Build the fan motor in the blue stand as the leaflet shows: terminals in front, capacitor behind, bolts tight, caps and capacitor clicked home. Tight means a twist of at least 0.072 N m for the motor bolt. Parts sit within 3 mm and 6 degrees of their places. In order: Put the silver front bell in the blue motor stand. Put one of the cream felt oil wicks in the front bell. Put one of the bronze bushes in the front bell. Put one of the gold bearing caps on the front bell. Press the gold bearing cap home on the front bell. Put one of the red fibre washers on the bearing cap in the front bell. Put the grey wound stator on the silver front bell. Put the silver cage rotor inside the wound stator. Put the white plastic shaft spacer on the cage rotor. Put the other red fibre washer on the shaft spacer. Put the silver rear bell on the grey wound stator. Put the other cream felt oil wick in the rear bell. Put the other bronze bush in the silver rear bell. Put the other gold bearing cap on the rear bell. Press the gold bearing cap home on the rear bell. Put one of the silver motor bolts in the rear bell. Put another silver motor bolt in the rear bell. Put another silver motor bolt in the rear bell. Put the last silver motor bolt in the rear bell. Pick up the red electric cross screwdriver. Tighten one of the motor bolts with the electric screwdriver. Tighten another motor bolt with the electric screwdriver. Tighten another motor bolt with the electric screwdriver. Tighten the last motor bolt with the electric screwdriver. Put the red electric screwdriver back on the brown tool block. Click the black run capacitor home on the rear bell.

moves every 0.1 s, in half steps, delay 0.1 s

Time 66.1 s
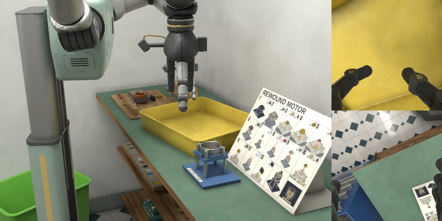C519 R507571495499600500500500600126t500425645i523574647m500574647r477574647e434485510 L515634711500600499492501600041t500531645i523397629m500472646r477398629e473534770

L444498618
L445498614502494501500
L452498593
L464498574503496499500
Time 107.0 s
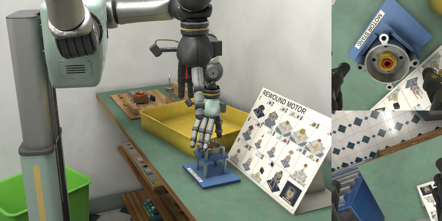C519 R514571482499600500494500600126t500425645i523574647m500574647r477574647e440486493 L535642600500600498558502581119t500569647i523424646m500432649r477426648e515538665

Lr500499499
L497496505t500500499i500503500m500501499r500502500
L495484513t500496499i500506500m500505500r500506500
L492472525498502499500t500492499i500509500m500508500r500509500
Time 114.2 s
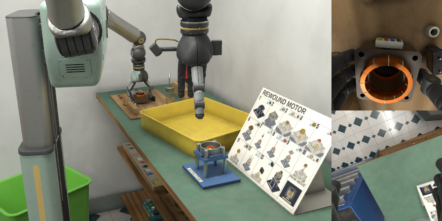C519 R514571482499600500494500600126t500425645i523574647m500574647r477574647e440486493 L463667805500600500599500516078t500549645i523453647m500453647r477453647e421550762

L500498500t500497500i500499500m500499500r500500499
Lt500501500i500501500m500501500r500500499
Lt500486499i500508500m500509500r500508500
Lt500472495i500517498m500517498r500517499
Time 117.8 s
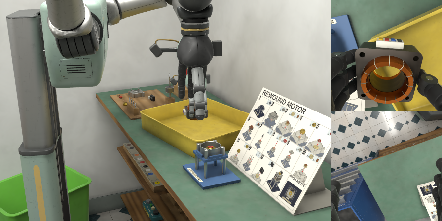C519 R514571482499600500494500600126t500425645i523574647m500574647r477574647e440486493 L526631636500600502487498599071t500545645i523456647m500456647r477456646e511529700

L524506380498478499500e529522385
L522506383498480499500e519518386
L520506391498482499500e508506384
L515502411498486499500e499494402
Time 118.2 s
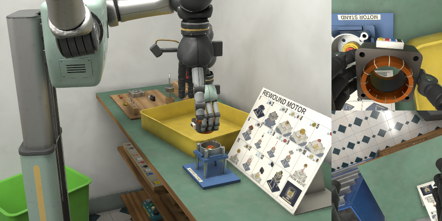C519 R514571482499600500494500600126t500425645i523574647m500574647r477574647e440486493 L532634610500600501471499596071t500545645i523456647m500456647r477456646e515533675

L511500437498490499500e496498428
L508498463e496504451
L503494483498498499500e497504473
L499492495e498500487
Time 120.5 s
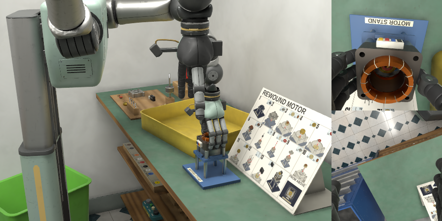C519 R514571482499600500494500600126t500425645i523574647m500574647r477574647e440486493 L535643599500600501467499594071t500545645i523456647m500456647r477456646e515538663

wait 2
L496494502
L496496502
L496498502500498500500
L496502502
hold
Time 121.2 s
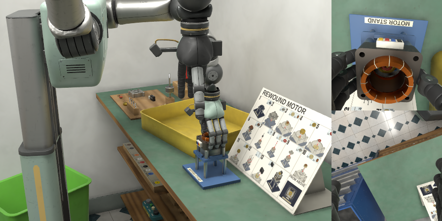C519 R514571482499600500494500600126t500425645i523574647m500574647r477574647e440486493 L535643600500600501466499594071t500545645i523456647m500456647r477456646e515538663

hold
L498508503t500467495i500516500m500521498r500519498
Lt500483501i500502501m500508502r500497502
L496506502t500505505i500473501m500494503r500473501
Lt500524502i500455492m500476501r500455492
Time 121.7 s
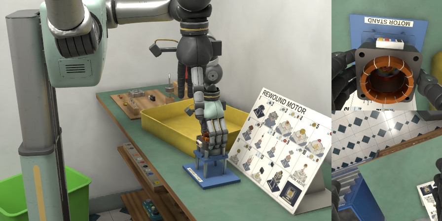C519 R513571482499600500494500600126t500425645i523574647m500574647r477574647e440486493 L534643600501600501466499594073t500545646i523454648m500455648r477454647e515539663

Lt500530499i500453486m500473499r500456487
Lt500523497i500465482m500478497r500466482
Lt500513496r500483489
Lt500506498i500491492r500490492
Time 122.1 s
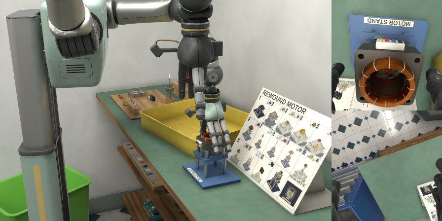C519 R514571482499600500494500600126t500425645i523574647m500574647r477574647e440486493 L534644599500600501466499594124t500571647i523404635m500428647r477405635e515539662

L498498503t500505498i500496496r500495496
R498494503 L499496502t500503499e498492492
R499484502e507486500 L499486502i500496496e498482492
R497470501e506470497 L497470501i500496496e499472495
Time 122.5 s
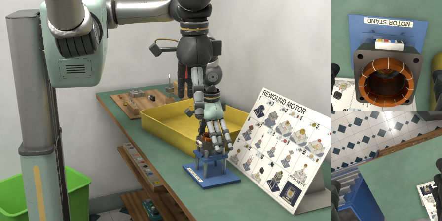C519 R514570482499600500494500600126t500425645i523574647m500574647r477574647e440485493 L534644600500600501466499594126t500575645i523401632m500426647r477398629e514537662

R496458502e505460499 L498456503e500460496
R495446504e505456503 L496446502e499454497
R496444502e507454504 L498446503e499456497
R496450502e508456502 L498452503e500458496
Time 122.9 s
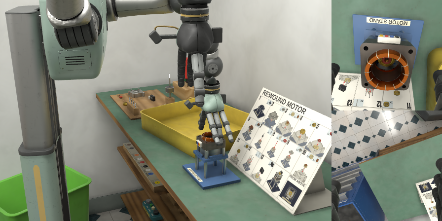C519 R514562482499600500494500600126t500425645i523574647m500574647r477574647e440478493 L534635600500600501466499594126t500576645i523401633m500426647r477398629e514530662

R498456503e507458500 L499456502e499460495
R498460503e507460500 L497458501i500496496e500462493
R496460502e507460500 L497458501e499462495
R496458502e507460500 L496458502e499460495
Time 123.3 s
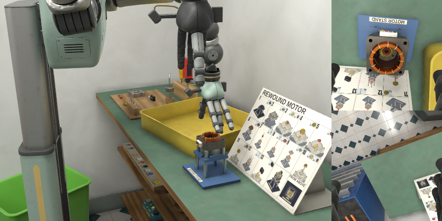C519 R514551482499600500494500600126t500425645i523574647m500574647r477574647e440466494 L534625600500600501466499594126t500576645i523401633m500426647r477398629e514518662

R496454502e507458500 L498456503e499460495
R496456502e507460500 L498458503i500496496e499462495
R496462502e506462497 L499464502e500464493
R496476502e506470494 L497476501e501474491
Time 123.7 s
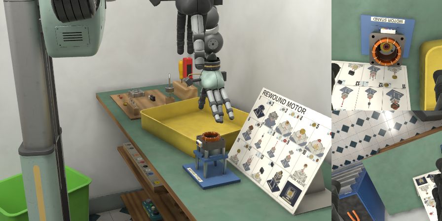C519 R514542482499600500494500600126t500425645i523574647m500574647r477574647e440457494 L534616600500600501466499594126t500576645i523402633m500426647r477398629e514509662

hold
R499496502 Li500496496
L498498503
hold
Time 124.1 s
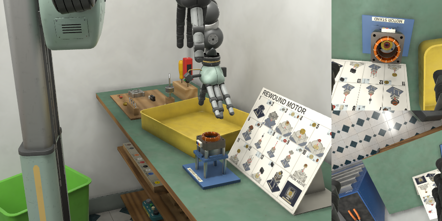C519 R514541482499600500494500600126t500425645i523574647m500574647r477574647e440455493 L534614599500600501466499594126t500576645i523402633m500426647r477398629e514508662

hold
L491496523t500497500m500503500
L489498547t500494500m500506500
L486498571t500491500m500509500
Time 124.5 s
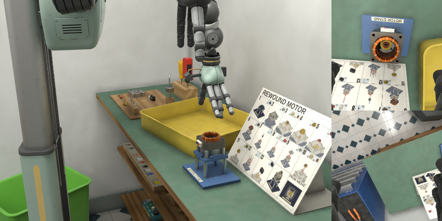C519 R514540481499600500494500600126t500425645i523574647m500574647r477574647e440455493 L534614603500600501466499594126t500574645i523402633m500428647r477398629e515508667

L481498591t500490500m500510500
L478498608t500490500m500510500e496484597
L477498621498500499500t500491500m500511500e488482604
L475498625t500493500m500511500
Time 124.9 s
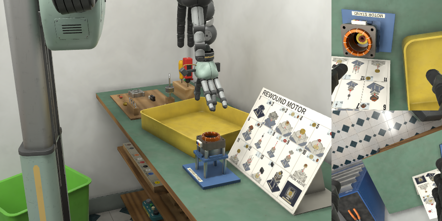C519 R514540482499600500494500600126t500425645i523574647m500574647r477574647e440455493 L530614623501600500466500594105t500563645i523402633m500440647r477398629e514505689

L474500626t500494500m500511500
L475500625500500500500t500494500m500511500
L474500626498500499500t500493500m500512500e451488611
L475500625t500492499m500512500e445488602
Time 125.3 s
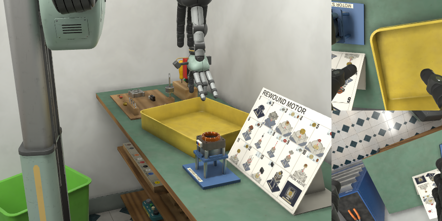C519 R514540482499600500494500600126t500425645i523574647m500574647r477574647e440455493 L525614650501600499466501594085t500556646i523402633m500453647r477398629e505503715

R496498502 L475500625t500491499m500512500e436494601
L474502626500500500500t500491500m500511500e422514609
L474502626498500499500t500491500m500512500e412520602
L474504626t500491500m500512500e403526594
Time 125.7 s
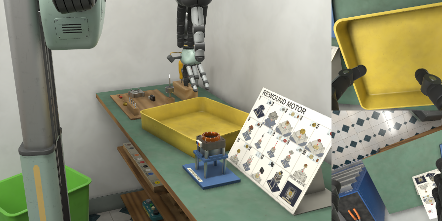C519 R514540482499600500494500600126t500425645i523574647m500574647r477574647e440455493 L520614676501600498466503594062t500547645i523402633m500467647r477398629e489504738

L473504628t500491500m500512500e394532586
L474504626498500499500t500490500m500506500e393522572
L475502625t500489500m500506500e397520557
L475502622t500488500e405522544
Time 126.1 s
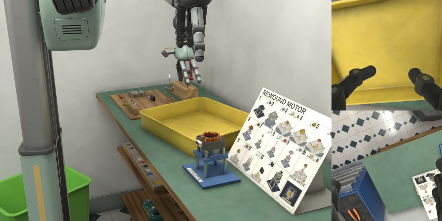C519 R514540482499600500494500600126t500425645i523574647m500574647r477574647e440455493 L515615704502600496466505594041t500537645i523402633m500479647r477398629e464510754

L472506623500500500500t500488500e408520534
L476504623t500487500e419514527
L475504625498500499500t500496499i500496496m500508498e424510518
L474506624t500486495i500498498m500523490r500504504
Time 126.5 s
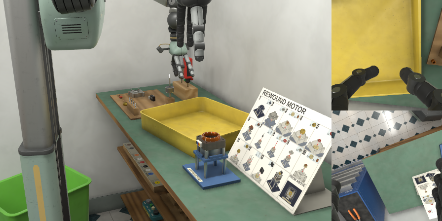C519 R514540482499600500494500600126t500425645i523574647m500574647r477574647e440455493 L510616731502600495466506594025t500524645i523402633m500482647r477398629e445513761

L475506622t500498500i500495496m500499500r500499500
L474506624t500498501
L476506616500500500500
L479508603
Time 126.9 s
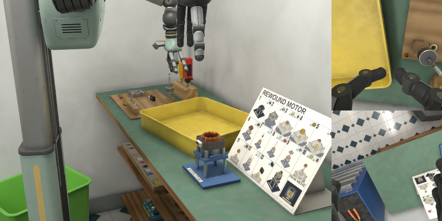C519 R514540482499600500494500600126t500425645i523574647m500574647r477574647e440455493 L505618754502600494466506594014t500519644i523401632m500488645r477398630e437515762

L482508587501500498500
L486510559
L491510539
L497506517
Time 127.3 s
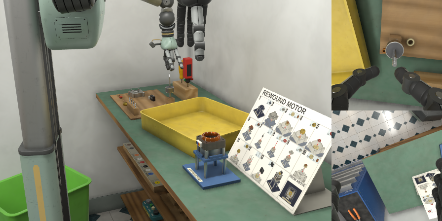C519 R514540482499600500494500600126t500425645i523574647m500574647r477574647e440455493 L502621774503600493466507594020t500520645i523398630m500482647r477398630e436516762

hold
hold
hold
hold
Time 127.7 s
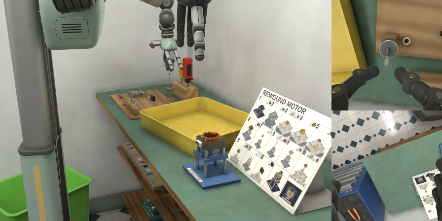C519 R514540482499600500494500600126t500425645i523574647m500574647r477574647e440455493 L502621776503600494466507594020t500520645i523398630m500482647r477398630e436516762

hold
L498498496
hold
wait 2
L498514496
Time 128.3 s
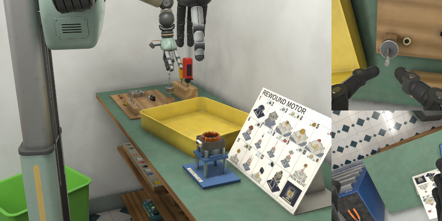C519 R514540482499600500494500600126t500425645i523574647m500574647r477574647e440455493 L502621775503600494466507594020t500520645i523398630m500482647r477398630e436516762

L498530496
L497538498
L497538498
L498530499
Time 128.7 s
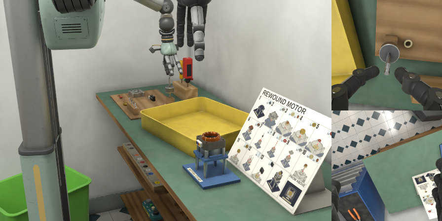C519 R514540482499600500494500600126t500425645i523574647m500574647r477574647e440455493 L501629775502600494466507594020t500520645i523398630m500482647r477398630e439517762

L498520499
L497510498
hold
hold
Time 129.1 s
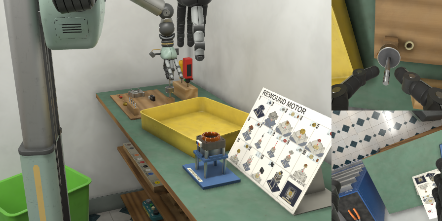C519 R514540482499600500494500600126t500425645i523574647m500574647r477574647e440455493 L501632775503600494466507594020t500520645i523398630m500482647r477398630e440518761

Lt500497500m500502500r500499499
Lt500494500m500505500
hold
Lt500494500m500505500
Lt500494500m500505500
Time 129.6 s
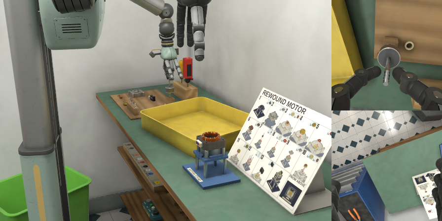C519 R514540482499600500494500600126t500425645i523574647m500574647r477574647e440455493 L501632775503600494466507594012t500515645i523398630m500486647r477399630e440518761

Lt500494500m500505500
Lt500494500m500505500
Lt500498499m500503499r500499499
Lt500495497i500501501m500509496r500501501
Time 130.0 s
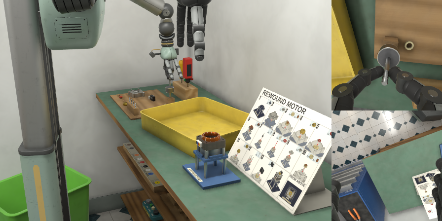C519 R514540482499600500494500600126t500425645i523574647m500574647r477574647e440455493 L501632775503600494466507594004t500511646i523399630m500489647r477399631e440518761

Li500505504r500505504
Lt500493497i500507506m500510496r500506505
Li500507506r500506505
Li500506505r500506505
Lr500504503
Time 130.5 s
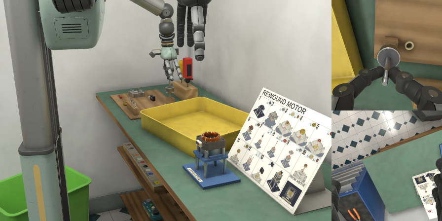C519 R514540482499600500494500600126t500425645i523574647m500574647r477574647e440455493 L501632775503600494466507594003t500511645i523406636m500490647r477406636e440518761

hold
Lt500491497m500513495
Lt500484493i500498499m500524488
L498494499t500476487i500499499m500535478
L498478499t500476486i500501500m500536476r500502501
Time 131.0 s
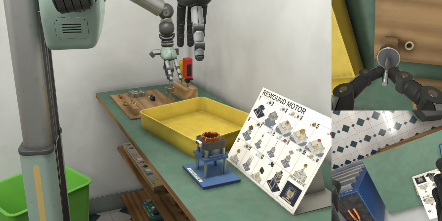C519 R514540482499600500494500600126t500425645i523574647m500574647r477574647e440455493 L501632775503600494466507594002t500510645i523409638m500490647r477408638e440518761

L498456499t500476486i500502501
L498432499i500505503r500503502
L497416498i500507504r500505503
L498422492r500506503
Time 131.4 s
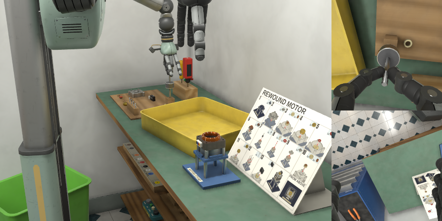C519 R514540482499600500494500600126t500425645i523574647m500574647r477574647e440455493 L501622775503600494466507594001t500509645i523412640m500491646r477411639e435516762

L501438482i500505503r500504502
L506452457i500504502r500504502
L512458433i500504502m500536476r500505502
L516462410
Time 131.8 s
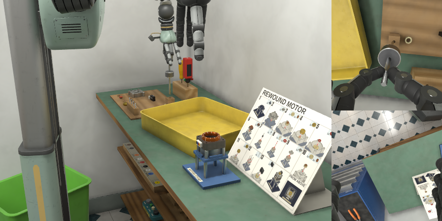C519 R514540482499600500494500600126t500425645i523574647m500574647r477574647e440455493 L502611770503600494466507594001t500509645i523417643m500491646r477416642e432515762

L520462391
L520464384i500502501r500503501
L521468378
Re503502499 L520472379e552482494
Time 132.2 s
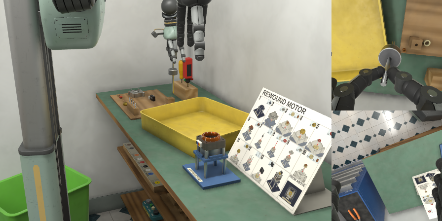C519 R514540482499600500494500600126t500425645i523574647m500574647r477574647e440455493 L506603749503600494466506594001t500509645i523420645m500491646r477421644e434514762

L521472378
L523470379
L522474376
L522476376e591470472
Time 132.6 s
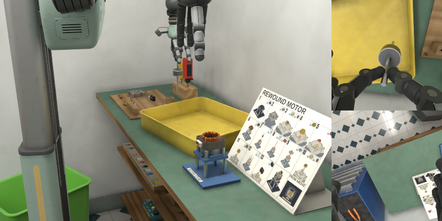C519 R514540482499600500494500600126t500425645i523574647m500574647r477574647e440456493 L512597719503600495466506594001t500509645i523421645m500491646r477422645e451509759

L522476376e596458464
L521476378e601460450
L521480378e604456438
L521484378e599454431
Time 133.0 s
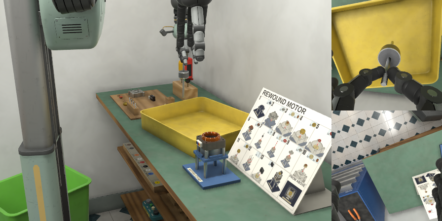C519 R514540482499600500494500600126t500425645i523574647m500574647r477574647e440455493 L517593692503600495466506594001t500509645i523421645m500491646r477422645e473500749

L520484379e595466421
L520484379e590482418
L520488379e585490411
L520492379e578490402
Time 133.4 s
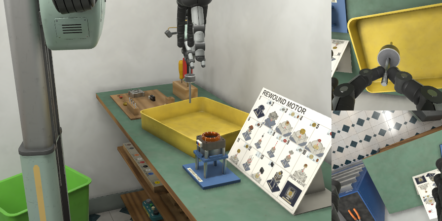C519 R514540482499600500494500600126t500425645i523574647m500574647r477574647e440456493 L522591666503600495466506594001t500509645i523421645m500491646r477422645e493495730

L519492377e573492392
L520494379e563498393
L520496379e554502388
L520500379e545506387
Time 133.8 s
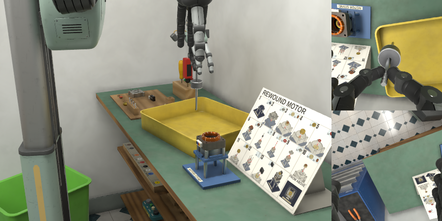C519 R514540482499600500494500600126t500425645i523574647m500574647r477574647e440456493 L527590639503600495466506594001t500509645i523421645m500491646r477422645e507494706

L519502381e537510382
L517502385e527508386
L517502396e517508396
L513502415e509506410
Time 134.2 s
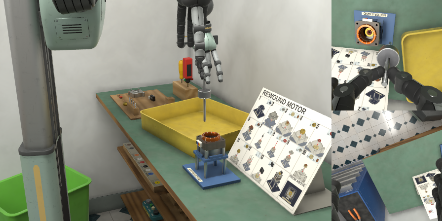C519 R514540481499600500494500600126t500425645i523574647m500574647r477574647e440456493 L531592613503600495466506594001t500509645i523421645m500491646r477422645e513496682

L509500433497500501500
L505498459
L502498478
hold
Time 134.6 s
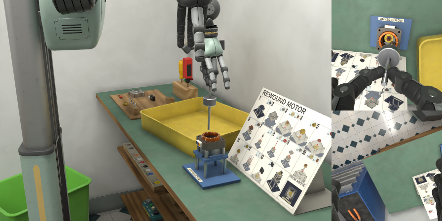C519 R514540481499600500494500600126t500425645i523574647m500574647r477574647e440455493 L534592600502600494466506594001t500509645i523421645m500491646r477422645e514497672

L499496502
hold
hold
hold
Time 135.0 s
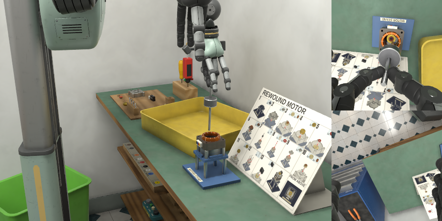C519 R514540482499600500494500600126t500425645i523574647m500574647r477574647e440455493 L534593599503600494466507594001t500509645i523421645m500491646r477422645e514497671

hold
L495496504
L496496507
hold
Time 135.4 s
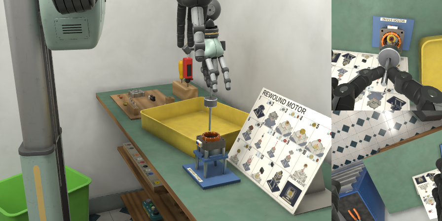C519 R514540482499600500494500600126t500425645i523574647m500574647r477574647e440455493 L534593600503600494466507594001t500509645i523421645m500491646r477422645e514497672

hold
hold
hold
L496504502
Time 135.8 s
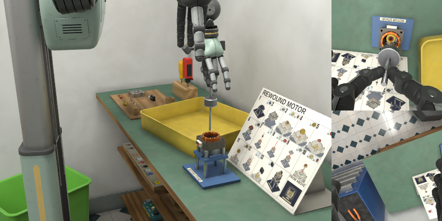C519 R514540482499600500494500600126t500425645i523574647m500574647r477574647e440455493 L534593600503600494466507594001t500509645i523421645m500491646r477422645e514497672

L496512502498500499500
L496520502497500498500
L495524504497500498500
L495528504497500498500
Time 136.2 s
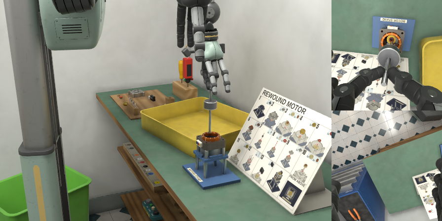C519 R514540482499600500494500600126t500425645i523574647m500574647r477574647e440455493 L534596600503600492466508594001t500509645i523421645m500491646r477422645e515500673

L496526502
L495520501
L495516501
L497512501
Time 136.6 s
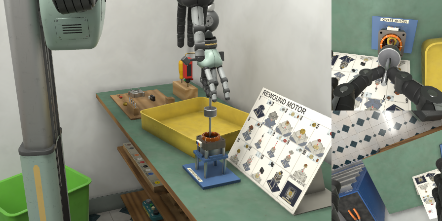C519 R514540482499600500494500600126t500425645i523574647m500574647r477574647e440455493 L534602600504600491466510594001t500509645i523421645m500491646r477422645e515504673

L498506503
L498500503
Lt500477487m500537475
L496496502
